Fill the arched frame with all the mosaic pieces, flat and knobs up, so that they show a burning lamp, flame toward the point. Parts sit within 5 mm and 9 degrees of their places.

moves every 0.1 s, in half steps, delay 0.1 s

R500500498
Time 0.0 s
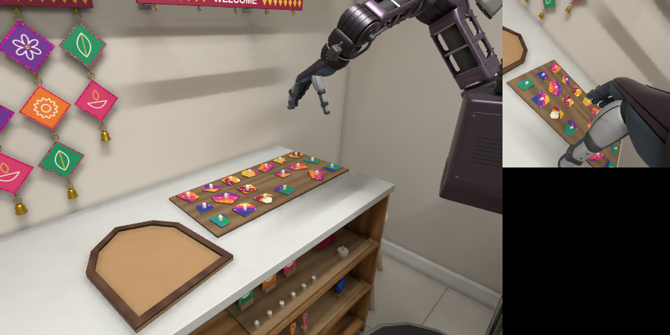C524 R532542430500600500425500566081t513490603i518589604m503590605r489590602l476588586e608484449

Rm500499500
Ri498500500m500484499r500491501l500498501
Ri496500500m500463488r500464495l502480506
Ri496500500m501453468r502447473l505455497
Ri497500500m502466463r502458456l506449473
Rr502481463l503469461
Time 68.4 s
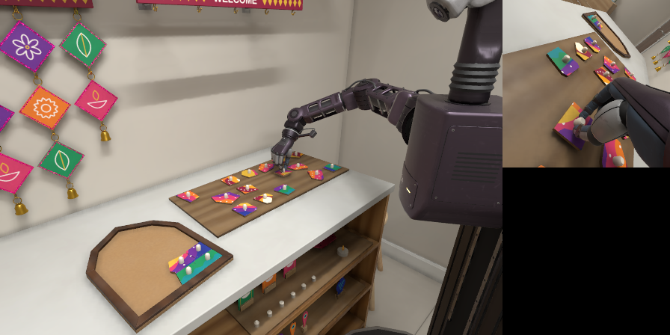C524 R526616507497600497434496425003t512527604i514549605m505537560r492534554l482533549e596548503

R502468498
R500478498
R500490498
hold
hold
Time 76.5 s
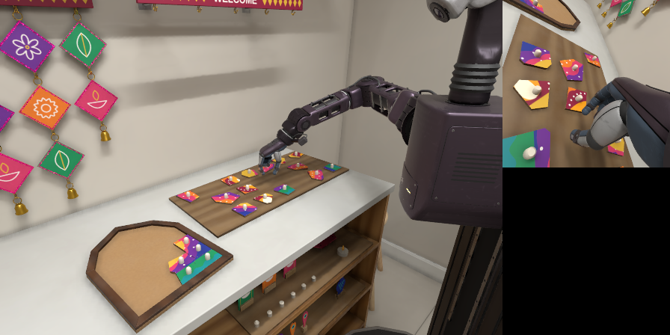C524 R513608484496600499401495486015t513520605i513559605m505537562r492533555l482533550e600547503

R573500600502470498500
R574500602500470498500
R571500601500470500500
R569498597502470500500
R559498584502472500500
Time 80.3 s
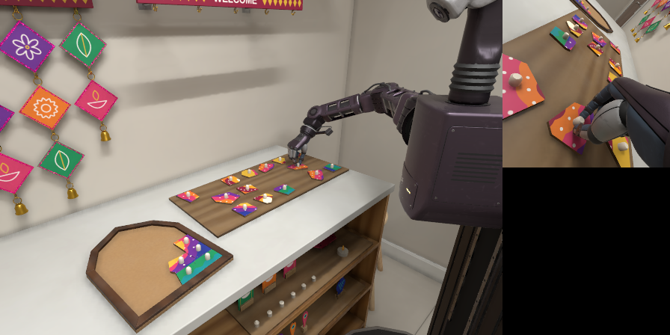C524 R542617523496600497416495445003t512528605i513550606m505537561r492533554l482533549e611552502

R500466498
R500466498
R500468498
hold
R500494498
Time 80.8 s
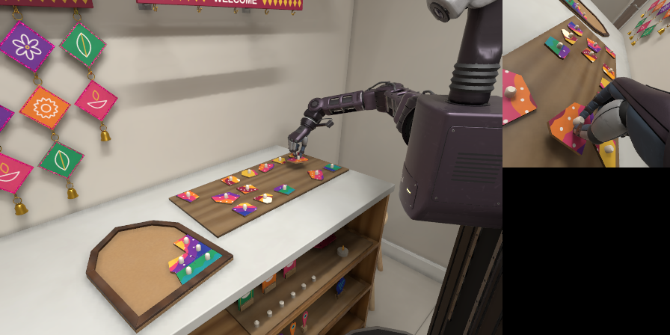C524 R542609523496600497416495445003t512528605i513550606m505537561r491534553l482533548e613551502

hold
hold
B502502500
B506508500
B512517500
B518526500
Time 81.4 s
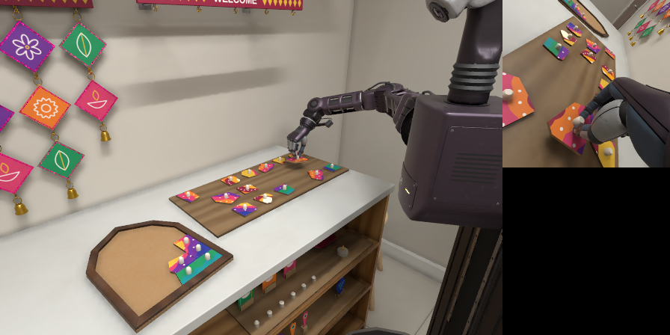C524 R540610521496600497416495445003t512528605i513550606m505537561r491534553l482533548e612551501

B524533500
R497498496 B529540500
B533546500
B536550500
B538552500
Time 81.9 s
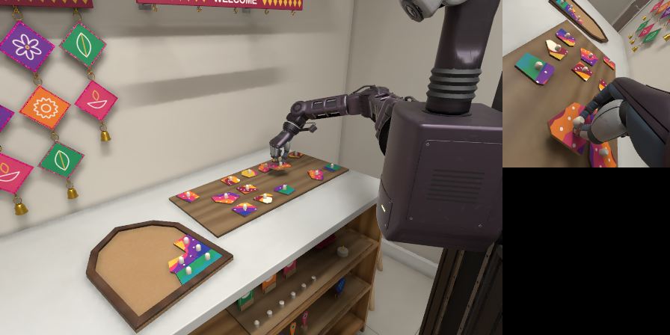C524 R520609504496600497416495445003t512528605i513550606m505537561r491534553l482533548e595551485

B539554500
B539555500
B538553501
B536550501
B533545500
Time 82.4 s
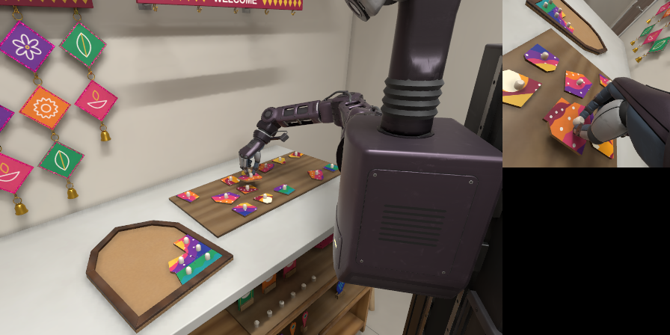C524 R492609481496600497417495445003t512528605i513550606m505537561r491534553l482533548e567551462

B528539499
B523533500
B518526500
B512517500
B506508500
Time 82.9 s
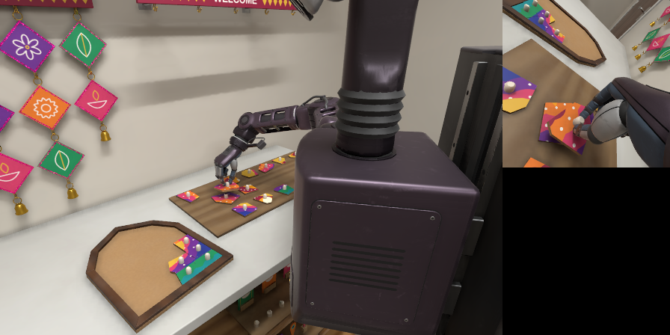C524 R475609466496600497416495445003t512528605i513550606m505537561r491534553l482533548e548551446

hold
hold
hold
Rt501502499
hold
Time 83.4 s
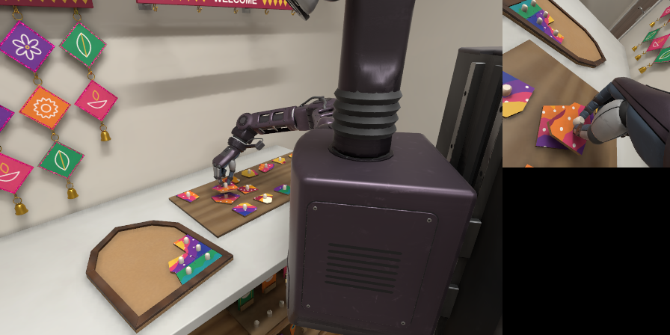C524 R475609466496600497416495445003t512528605i513550606m505537561r491534553l482533548e546551445

hold
hold
R492498485500510500500
R481500468500520500500
R471498452500532500500
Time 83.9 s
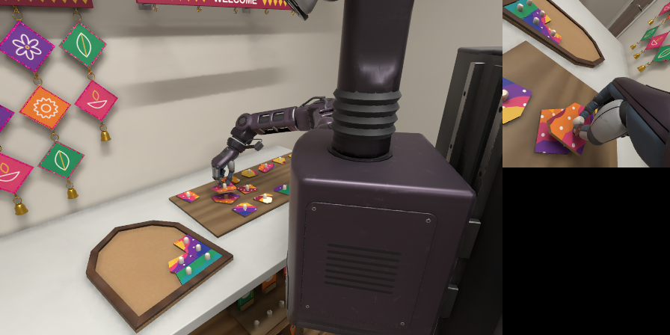C524 R473609464496600497414495449003t513528604i513550606m505537561r491534553l482533548e547551444

R463498439500542498500
R457498427500550500500
R452498420500554500500
R450498418500554500500
R450498420498554500500
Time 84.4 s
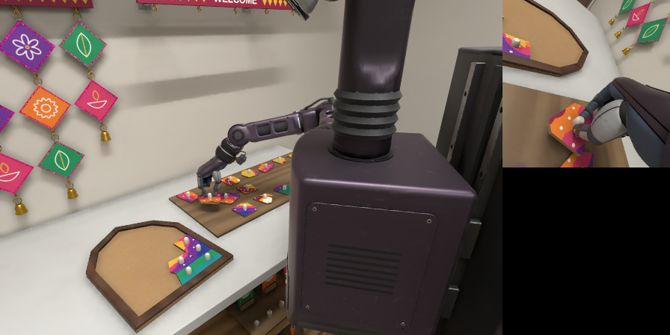C524 R463609447497600499401497487003t513528604i513550606m505537561r491534553l482533548e552552443

R450498420498556502500
R448500421500556500500
R446498419500558502500
R446498421500560502500e383488503
R453504428498554502500e382490495
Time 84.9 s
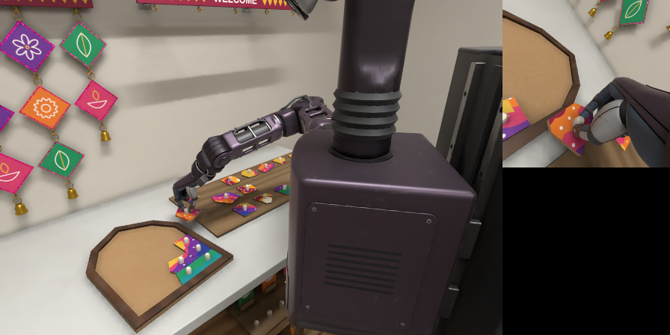C524 R450609426496600501407496536003t513528604i513550606m505537561r491534553l482533548e536550446

R461510439498544502500e393496485
R473514455500532502500e419502484
R483512470500520500500
R491506483500510500500
hold
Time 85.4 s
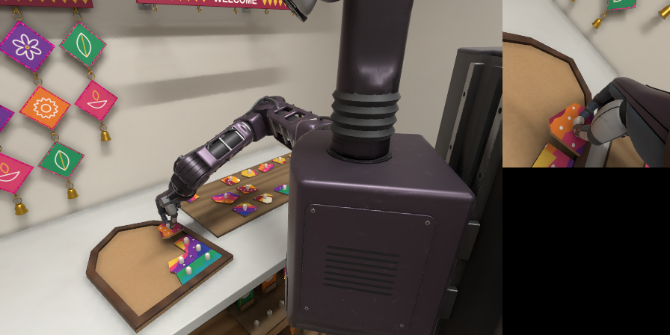C524 R442612414496600502422496563003t513528604i513550606m505537561r491534553l482533548e511549442

hold
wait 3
R500500500
R502500500500502500500
R502500500
hold
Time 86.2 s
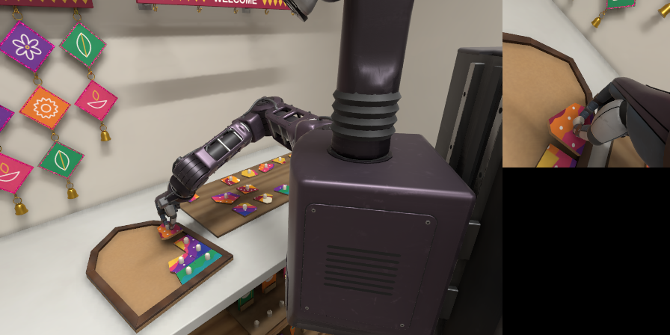C524 R442612413496600501423496564003t513528604i513550606m505537561r491534553l482533548e510550442

hold
R501498504503494504500
R501500508505490505500
R503506506505492503500
R502510500
R500514498
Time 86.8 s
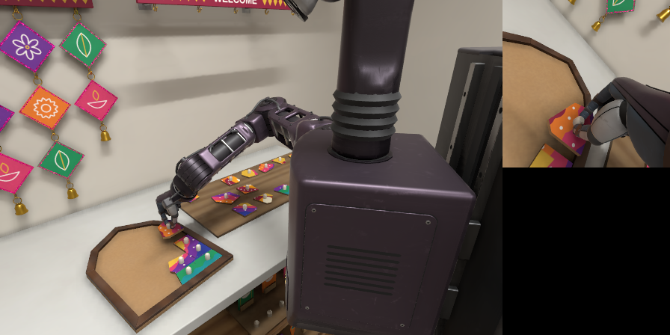C524 R442613415493600504421493560003t513528604i513550606m505537561r491534553l482533548e512550443

R500516498
R500516498
R502514498
R504508499
R506504499
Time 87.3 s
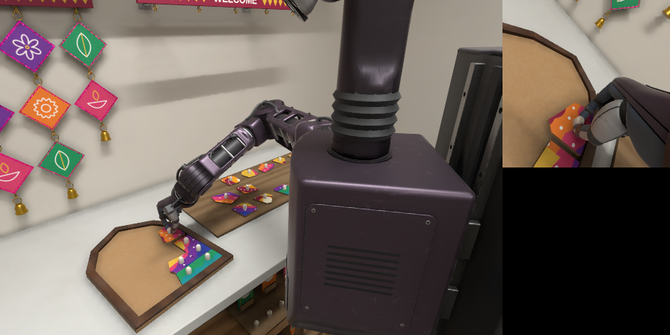C524 R442617415493600504420492560003t513528604i513550606m505537561r491534553l482533548e511552442

R508502501
R508502501
hold
R502500500t499502500
Rt500501500i500499500
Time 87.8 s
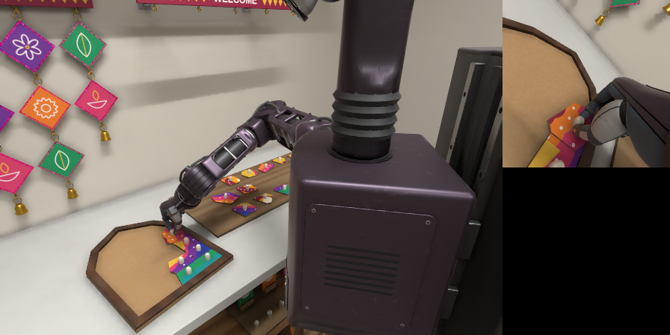C524 R444618415493600504420492560003t513528604i513550606m505537561r491534553l482533548e513553443

Rt500499500i500501500
Rt500497500i499503500
Rt500495500i499506500
Rt500495500i500506500m500500501r500500501l500500501
Rt500497500
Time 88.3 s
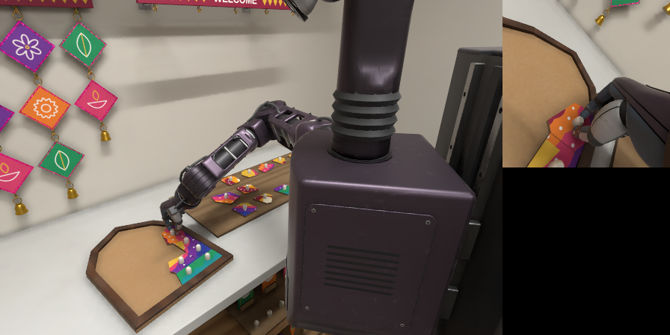C524 R444618416493600504420492560007t513525605i513553606m505537561r491534553l482533548e513553443

Rr500500501
Rt500498500i500502500m500499501r500500501l501500501
R502490498
R502478498t500498500
R504464497499500496500
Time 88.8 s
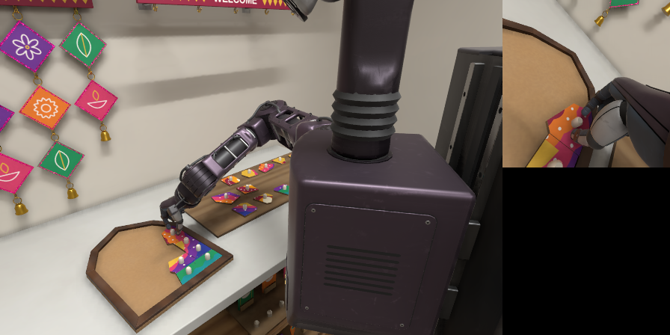C524 R444617416493600504420492560013t512521605i513558606m505536562r491534555l482533550e513552443

R508458499497500494500
R524460499497500496500
R540470500500500498500
R532482499
hold
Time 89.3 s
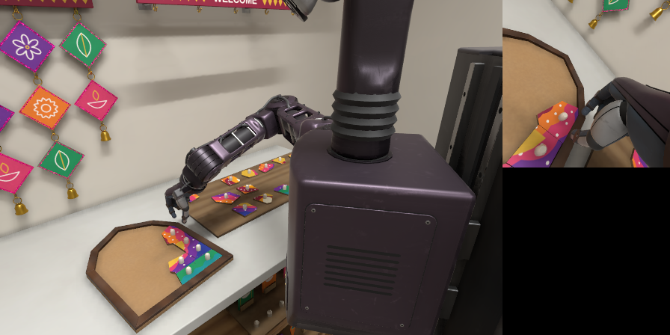C524 R450608416496600503420495560014t512520604i513558606m505536562r491534555l482533550e519549444

hold
hold
hold
R510500515500504500500
R523500535500510500500
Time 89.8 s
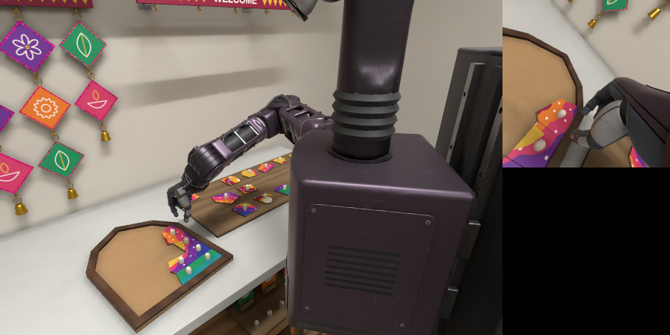C524 R450608416496600503420495560014t512520604i513558606m505536562r491534555l482533550e520549445

R539498559500518500500
R550498578500522500500
R560500592500526500500
R565500600502528500500
R568498603502530500500
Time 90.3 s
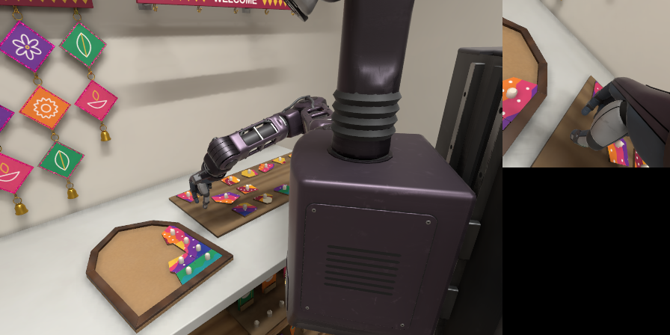C524 R462608435497600503433496574014t512520604i513558606m505536562r491534555l482533550e538551445

R566498606502530500500
R566500606500530500500e570510482
R566500604500530500500e560512481
R568498603502530498500e548510483
R566498604502530498500e534504487
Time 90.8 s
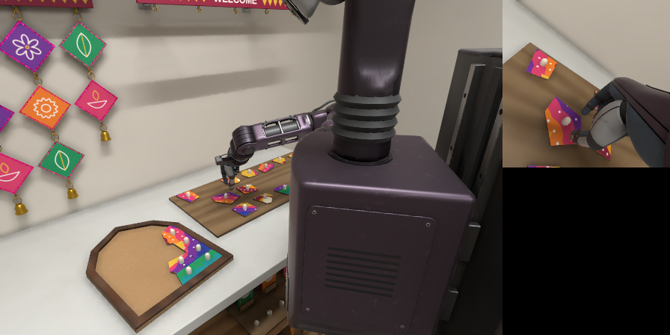C524 R480608463498600503455496589014t512520604i513558606m505536562r491534555l482533550e558553442

R566500604502530500500e527506488
R566500606502530500500
R566498604502530500500
R566498604502530500500
R566498606502532500500
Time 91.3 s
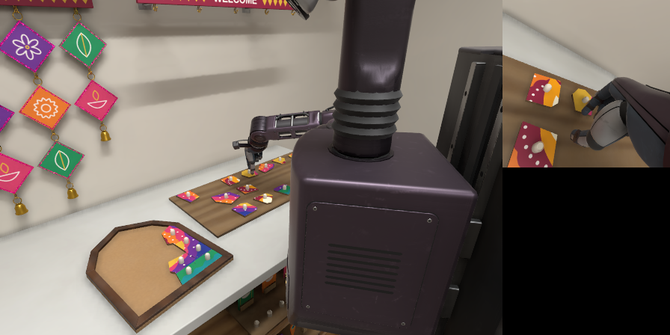C524 R497608491499600504481496598014t512520604i513558606m505536562r491534555l482533550e564554439

R563500602500530500500
R554498591502526500500
R543496573502520500500
R530496550502514500500
R519498532502510500500
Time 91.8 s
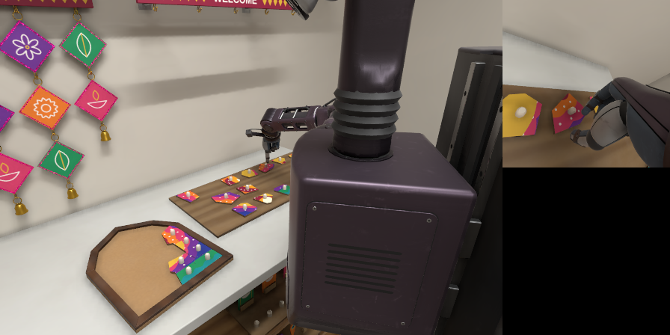C524 R512608515500600504504496600014t512520604i513558606m505536562r491534555l482533550e559552441

R508498515
hold
hold
hold
R498500498
R498502500
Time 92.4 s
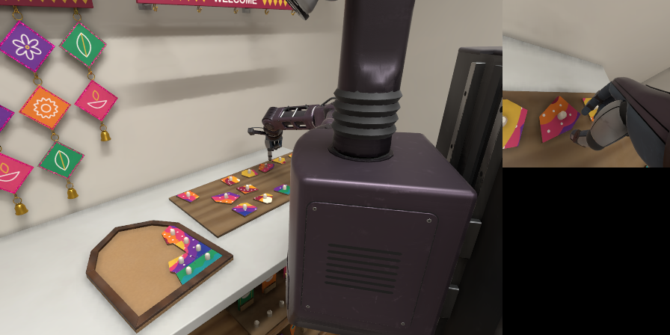C524 R514607518500600504507496600014t512520604i513558606m505536562r491534555l482533550e557552442

R491508507
R484518516t500501500i499499500
R481526521
R483530519i500498500
R490530512t500503499i500497499m500500499l500500499
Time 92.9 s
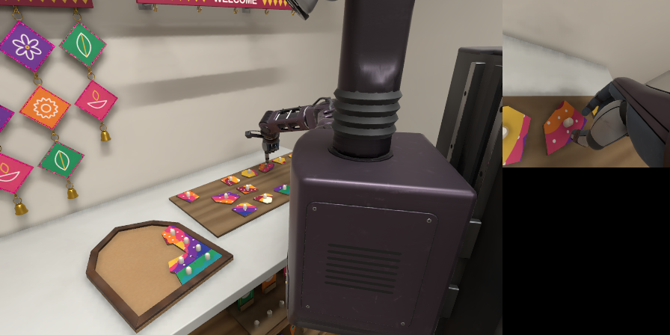C524 R511612522500600504507496600013t513521604i512557606m505536562r491534555l482533550e551552444

R497528505t500501500i500498500m500501500l500500501
R498520498t500501500
R500512498m500500501
R499506496
R499502496
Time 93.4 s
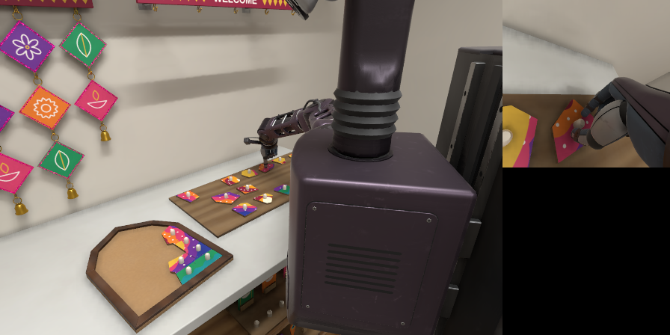C524 R510618523500600504507496600011t513522604i513555606m505537562r491534555l482533551e545552445

Rl500500499
Rt500505500i501494500
hold
Ri501493500
Rt500504500i501493500
Rt500501500i500495500
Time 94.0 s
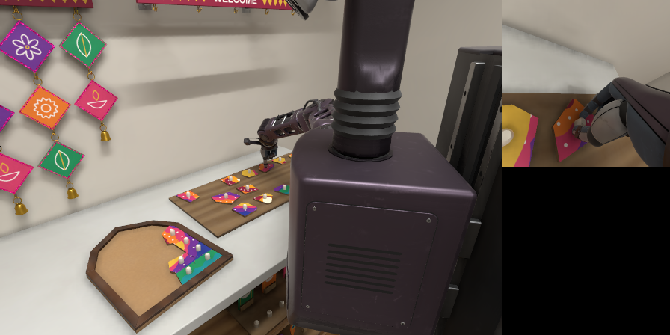C524 R510618523500600504507496600004t513526604i513550606m505536563r491534555l482533550e545552445

Rt500502499i500497498m500500499
R500498498m500500498r500500499l501500499
R500492498
R499484496r500500498
R499472496
